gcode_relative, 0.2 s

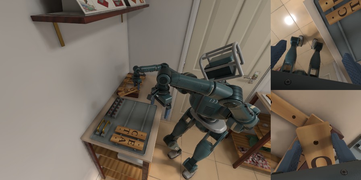R 303 -593 95, 0 0 -100, -7 100 0, 58. L 479 -34 359, 0 0 -100, 0 -100 0, 110. Base. Camera 821 319 854, -38 -70 -60, -87 49 -1

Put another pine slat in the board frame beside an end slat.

T1 G91 G1 X-13.1 Y-14.4 Z0.7 A0.1 B0.0 C-14.2 S48.3
